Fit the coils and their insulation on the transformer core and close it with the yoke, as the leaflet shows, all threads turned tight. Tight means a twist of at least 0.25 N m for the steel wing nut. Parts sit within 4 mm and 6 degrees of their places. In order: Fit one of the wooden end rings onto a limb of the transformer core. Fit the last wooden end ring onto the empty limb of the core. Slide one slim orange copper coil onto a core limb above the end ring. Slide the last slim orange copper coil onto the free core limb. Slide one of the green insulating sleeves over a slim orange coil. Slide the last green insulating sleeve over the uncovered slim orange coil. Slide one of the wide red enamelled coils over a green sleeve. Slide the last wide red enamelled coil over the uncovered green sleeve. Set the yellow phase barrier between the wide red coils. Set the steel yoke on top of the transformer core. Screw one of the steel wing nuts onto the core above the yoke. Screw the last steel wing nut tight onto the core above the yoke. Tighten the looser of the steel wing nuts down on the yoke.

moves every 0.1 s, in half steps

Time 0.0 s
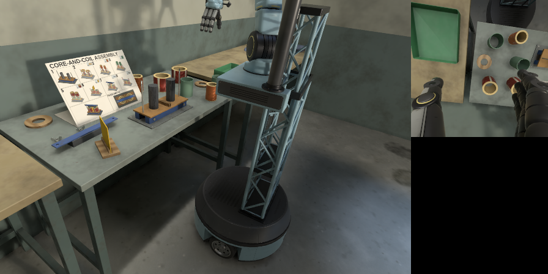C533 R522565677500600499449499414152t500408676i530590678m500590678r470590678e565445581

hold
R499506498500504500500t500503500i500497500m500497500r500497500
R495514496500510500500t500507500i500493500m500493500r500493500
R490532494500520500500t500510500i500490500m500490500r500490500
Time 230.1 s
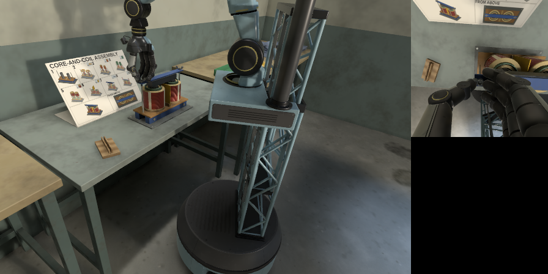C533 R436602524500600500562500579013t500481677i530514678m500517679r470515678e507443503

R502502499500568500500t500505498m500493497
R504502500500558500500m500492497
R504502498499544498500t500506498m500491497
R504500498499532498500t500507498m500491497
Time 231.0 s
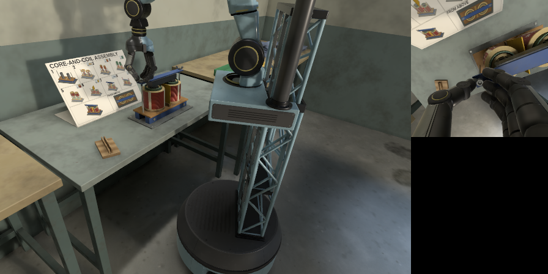C533 R436602525499600501587500549013t500481677i530514678m500517679r470515678e507443502

R504500498497494499500t500505497i500505500m500493496r500504500
R504500498499478498500t500501497i500508500m500498496r500508500
R504500498499468498500t500495497i500511500m500503496r500510500
R502496499500462500500t500490497i500512500m500507497r500512500
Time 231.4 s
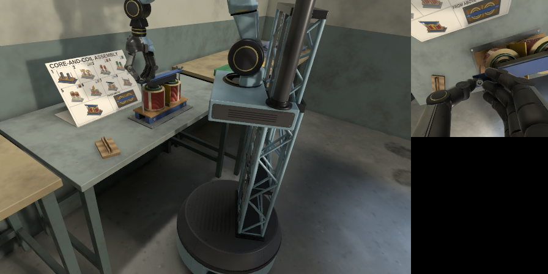C533 R436602524500600500579500562015t500480675i530521678m500518676r470521678e507443502

R502494499500460500500t500484499i500512500m500511499r500512500
R500494500500460500500t500484501i500512500m500517501r500512500
R500498500500472500500t500486502i500510500m500516503r500510500
R500500500500488500500
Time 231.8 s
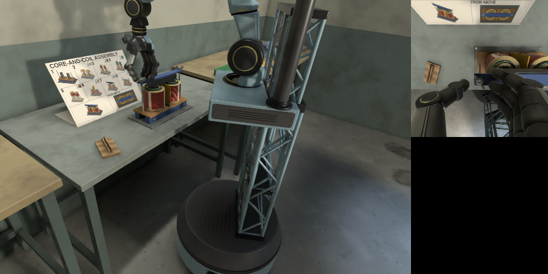C533 R436601524500600500560500580046t500464675i530535678m500533676r470535678e508442503

hold
hold
R500492500i500501500r500501500
R500482500t500496500i500504500m500504500r500504500
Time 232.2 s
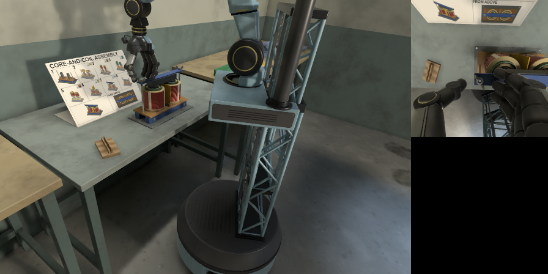C533 R436600524500600500559500581055t500460675i530538678m500538678r470538678e509442503

R500466500t500492500i500508500m500508500r500508500
R500454500t500489500i500510500m500511500r500510500
R500442500t500488500i500512500m500512500r500512500
R500434500t500488500i500511500m500511500r500511500
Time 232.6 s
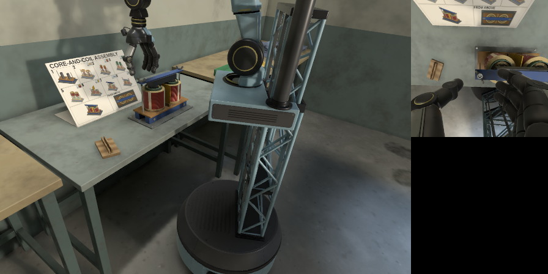C533 R436591524499600500559500581074t500450676i530548678m500548678r470548678e516440501

R500430500t500492500
R500432500
R500438500
R500448500
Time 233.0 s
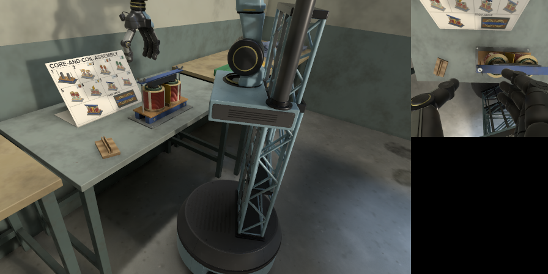C533 R436577524499600500559500581089t500443676i530555678m500555678r470555678e527438498

R501464502
R501478502
R500490500
R500496500
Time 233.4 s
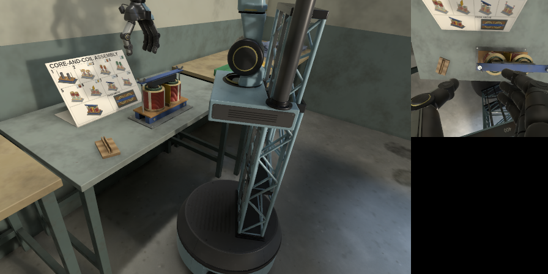C533 R436571524500600500559500581089t500443676i530555678m500555678r470555678e530438498

hold
hold
hold
hold
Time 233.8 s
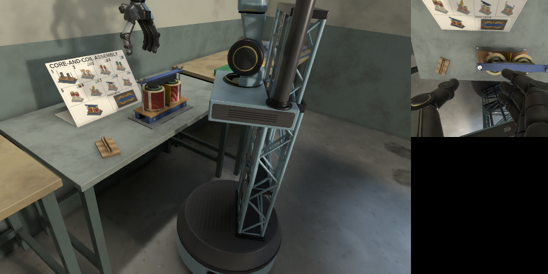C533 R436571524500600500559500581089t500443676i530555678m500555678r470555678e530438498

hold
hold
hold
hold
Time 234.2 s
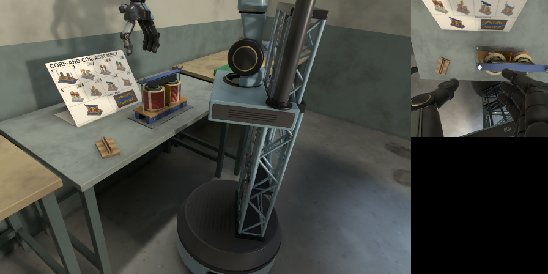C533 R436571524500600500559500581089t500443676i530555678m500555678r470555678e530438498

done
